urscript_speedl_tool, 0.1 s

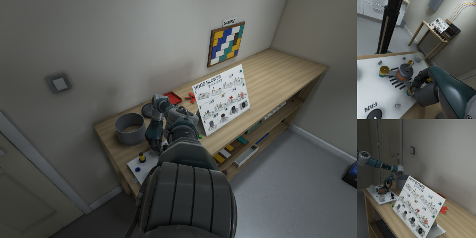R -100 694 548, 4 100 -6, -31 -5 -95, 4, tips 19 44 119, 23 63 124, 6 64 124, -10 41 66, -21 39 59. Base. Head -83 43. Camera 1628, 0 68 73, 100 0 0

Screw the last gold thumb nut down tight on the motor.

speedl(in_tool([0.000, 0.000, 0.000, 0.00, 0.00, 0.00]), a=5)
rq_move(255)
set_thumb([0.011, 0.072, -0.046])
set_index([-0.005, -0.043, -0.018])
set_middle([-0.010, -0.047, -0.018])
set_ring([0.000, 0.000, 0.000])
set_little([0.002, 0.000, -0.012])
set_base([0.000, 0.000, 0.00])
set_head([0.00, 0.00])
